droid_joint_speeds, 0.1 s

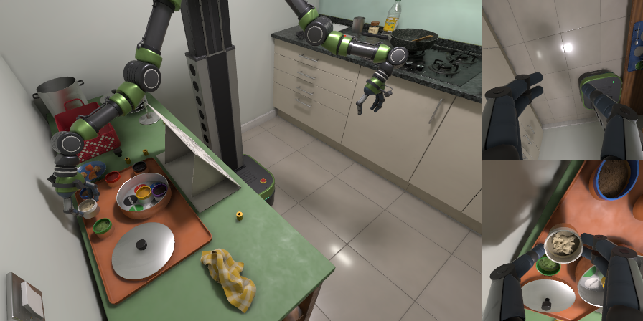R joints 70 36 48 18 -46 152, 330 -825 945, 0 0 -100, -64 77 0, 50, tips 0 -34 145, 12 34 147, -12 34 147. L joints 20 39 46 33 -109 56, 630 357 976, 0 0 -100, -31 -95 0, 60, tips 0 39 145, 12 -38 147, -12 -38 147. Torso joints 790. Base. Camera 1124 -684 1627, -62 41 -67, 60 80 -6

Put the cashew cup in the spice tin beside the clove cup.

[-0.01, -0.12, 0.37, 0.38, -0.43, -0.65, 0.72, 0.000, 0.000, 0.000, 0.000, 0.000, 0.000, 0.000, 0.000, 0.000, -0.01, 0.00, 0.00, 0.00, 0.00, 0.01, 0.52, 0.000, 0.000, 0.000, 0.000, 0.000, 0.000, 0.000, 0.000, 0.000, 0.000, 0.000, 0.000, 0.00]
